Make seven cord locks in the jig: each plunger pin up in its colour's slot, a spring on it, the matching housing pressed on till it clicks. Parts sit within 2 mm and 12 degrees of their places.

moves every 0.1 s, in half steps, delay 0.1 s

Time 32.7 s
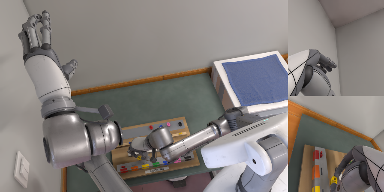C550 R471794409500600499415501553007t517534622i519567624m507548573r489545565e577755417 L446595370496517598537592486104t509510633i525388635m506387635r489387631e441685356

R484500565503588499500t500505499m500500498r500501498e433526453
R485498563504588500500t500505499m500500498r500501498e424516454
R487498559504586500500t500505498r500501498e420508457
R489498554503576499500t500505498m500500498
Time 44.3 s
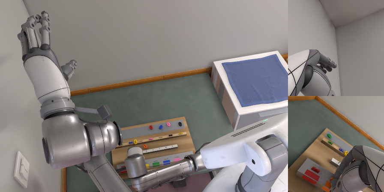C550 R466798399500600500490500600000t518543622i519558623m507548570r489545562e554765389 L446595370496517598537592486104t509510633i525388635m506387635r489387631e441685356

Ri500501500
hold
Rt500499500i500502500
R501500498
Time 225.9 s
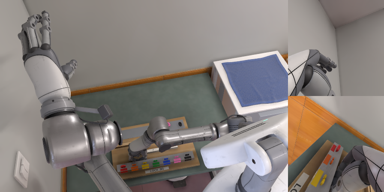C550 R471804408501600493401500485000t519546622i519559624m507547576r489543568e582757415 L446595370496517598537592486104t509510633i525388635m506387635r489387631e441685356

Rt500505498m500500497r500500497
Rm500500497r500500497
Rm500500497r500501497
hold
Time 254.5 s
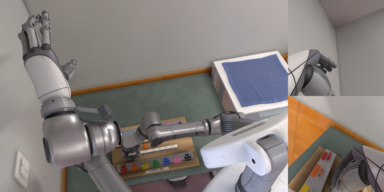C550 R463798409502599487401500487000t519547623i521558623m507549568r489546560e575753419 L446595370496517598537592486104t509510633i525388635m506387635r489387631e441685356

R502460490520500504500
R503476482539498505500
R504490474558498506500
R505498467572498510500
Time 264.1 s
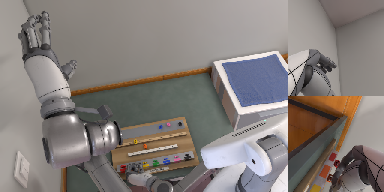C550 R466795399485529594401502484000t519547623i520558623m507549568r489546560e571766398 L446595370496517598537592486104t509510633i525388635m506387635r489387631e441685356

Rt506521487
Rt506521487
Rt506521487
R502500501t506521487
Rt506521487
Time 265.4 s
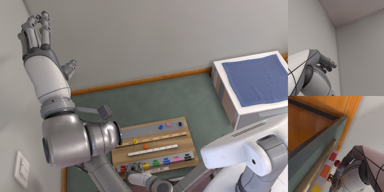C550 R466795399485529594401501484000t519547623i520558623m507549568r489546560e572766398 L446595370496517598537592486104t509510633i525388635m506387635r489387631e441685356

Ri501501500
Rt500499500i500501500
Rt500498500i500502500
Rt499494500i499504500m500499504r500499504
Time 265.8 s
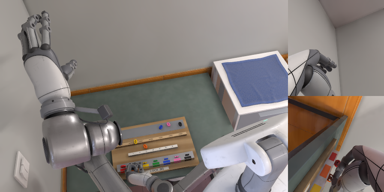C550 R466795399485529594401501484000t519546623i520559624m507549568r489546560e572766398 L446595370496517598537592486104t509510633i525388635m506387635r489387631e441685356

Rt499493500i499505500m500498507r500499506
Rm500499509r500499507
Ri499501500m500499508r500499506
Rr500499505
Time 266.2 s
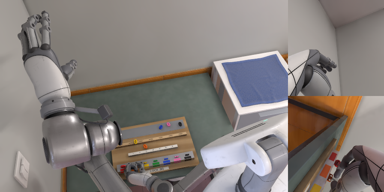C550 R466795399485529594401501484000t518539623i519564624m507547577r489545567e572766398 L446595370496517598537592486104t509510633i525388635m506387635r489387631e441685356

R501496498m500500502r500499504
R502494496m500501502r500499502
R502488496
R502484494
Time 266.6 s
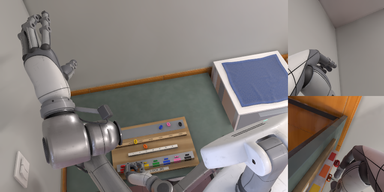C550 R466793399485529594401501484000t518539623i519563624m507547580r489543571e572766398 L446595370496517598537592486104t509510633i525388635m506387635r489387631e441685356

R502486494
R502490496
hold
hold
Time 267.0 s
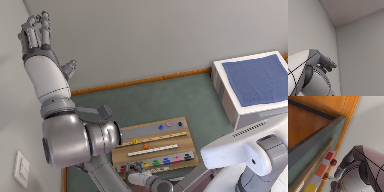C550 R466792398485529594401502484000t518539623i519563624m507547580r489543571e571766398 L446595370496517598537592486104t509510633i525388635m506387635r489387631e441685356

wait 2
R503496499t500498499i500501500
Rt499495499i499504500
R504494502496500498500t499492500i499507500
R505492513484498496500
R511490526468496493500
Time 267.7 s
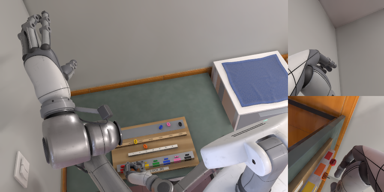C550 R466791398485532594401502484009t517533622i518568624m507547580r489543571e573766399 L446595370496517598537592486104t509510633i525388635m506387635r489387631e441685356

R520490547446494489500e540474555
R526488564429492484500e548456578
R528486574421492483500e548438593
R528488574417492481500e545420601
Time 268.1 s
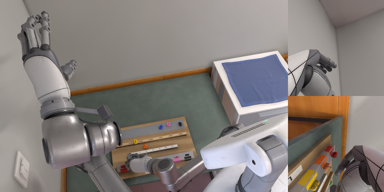C550 R470791409486568572403503478012t516531622i518571624m507547580r489543571e582758414 L446595370496517598537592486104t509510633i525388635m506387635r489387631e441685356

R526490573417492481500e536404603
R525492571419494482500
R522498563430496482500
R516506552443498485500
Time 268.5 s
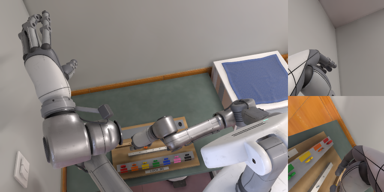C550 R476791423496598518404501471012t516531622i518571624m507547580r489543571e589738433 L446595371496517598537592486104t509510633i525388635m506387635r489387631e441685356

R509520532463498491500
R505528515482500497500
R503526503
R503518499
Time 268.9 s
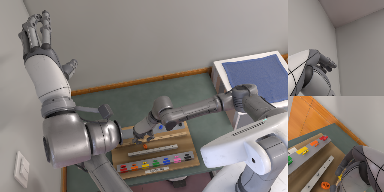C550 R478796427500600500405500470012t516531622i518571624m507547580r489543571e588734436 L446595371496517598537592486104t509510633i525388635m506387635r489387631e441685356

R502508496500500500500
hold
hold
hold
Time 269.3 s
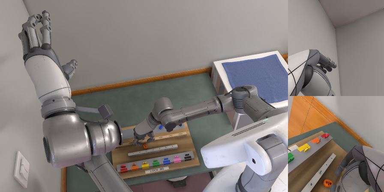C550 R478797427500600500405500470012t516531622i518571624m507547580r489543571e588734436 L446595370496517598537592486104t509510633i525388635m506387635r489387631e441685356

hold
R500498496
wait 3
R500500496
R500504496
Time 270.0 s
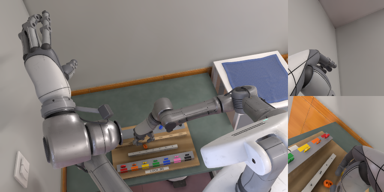C550 R477798427500600500405500470012t516531622i518571624m507547580r489543571e588735435 L446595370496517598537592486104t509510633i525388635m506387635r489387631e441685356

R502514494500502500500
R503518493
R503516493500502500500
R502510496
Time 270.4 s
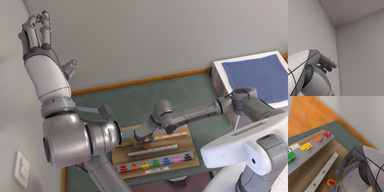C550 R478801426500600500404500471012t516531622i518571624m507547580r489543571e588737434 L446595370496517598537592486104t509510633i525388635m506387635r489387631e441685356

R501508498
R501506498
R501506498
R502506496
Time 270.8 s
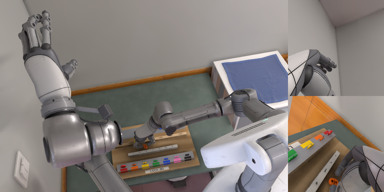C550 R478803426500600500404500471012t516531622i518571624m507547580r489543571e588737433 L446595370496517598537592486104t509510633i525388635m506387635r489387631e441685356

hold
R499500497t500502500i500498500
Rt501505500i501495500
R501500498
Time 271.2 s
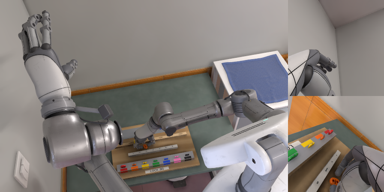C550 R478803426500600500404500471010t517532623i518569624m507547580r489543571e588738433 L446595370496517598537592486104t509510633i525388635m506387635r489387631e441685356

Rt501506500i501495500
Rt501505500i500495500
Rt501505500i500495500
Rt500502499i500499499
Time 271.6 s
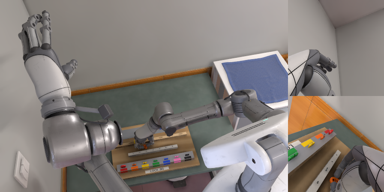C550 R478804426500600500404500471002t517538623i519564624m507547580r489543571e588738433 L446595370496517598537592486104t509510633i525388635m506387635r489387631e441685356

Rt501504498i501496498m500500498r500500499
Rt500505498i501496497m500500496r500500497
R499498497i500495498e489470521
Rt500504499m500500497r500500497e482438540
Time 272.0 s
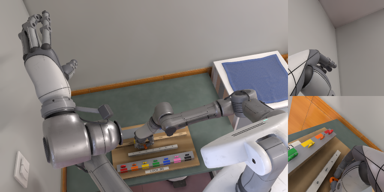C550 R478803426500600500404500471000t518539622i519563623m507547577r489543569e587736435 L446595370496517598537592486104t509510633i525388635m506387635r489387631e441685356

Rt500504499m500500497r500500497e476424544
Rt500504499i501496498m500500497r500500497e471426538
Re469428535
R503500499t500504499m500500497r500501497e464428531
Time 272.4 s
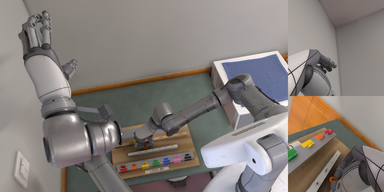C550 R478803426500600500404500471000t518539622i519563623m507547574r489543565e583720443 L446595370496517598537592486104t509510633i525388635m506387635r489387631e441685356

Re462434523
Rt500503499m500500497r500501498e460440518
Re467452512
R501498498t500503499m500501498r500501499
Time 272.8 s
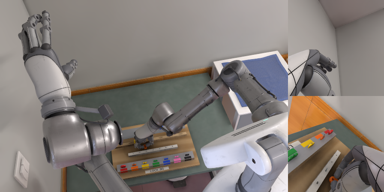C550 R478803426500600500404500471000t518539621i519563623m507548570r489545563e576708447 L446595370496517598537592486104t509510633i525388635m506387635r489387631e441685356

R501496498
R502494496
R502492496
R500490496
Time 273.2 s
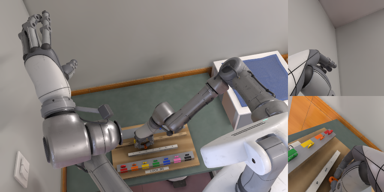C550 R478803426500600500404500471000t518539622i519563623m507549569r489545562e576707447 L446595370496517598537592486104t509510633i525388635m506387635r489387631e441685356

R499484497
R501474498500502500500
R501470498500510500500
R501478498500528500500
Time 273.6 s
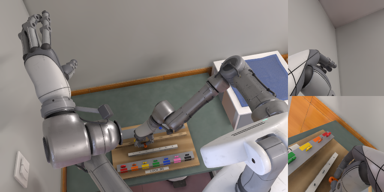C550 R478798426500600500403500474000t518539622i519563623m507549569r489545562e578706448 L446595370496517598537592486104t509510633i525388635m506387635r489387631e441685356

R502488501501550498500
R501496503501572498500e540594467
R500498504502586501500t499503499
R502500505502592501500t499503499
